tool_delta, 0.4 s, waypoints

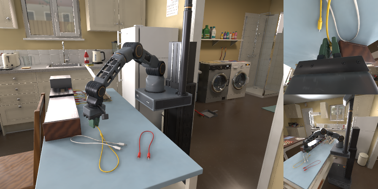R -239 398 824, -14 98 11, -61 0 -79, 11. Base. Camera 472, 0 28 96, 100 -1 0

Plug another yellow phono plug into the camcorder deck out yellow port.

R470482501486498422489
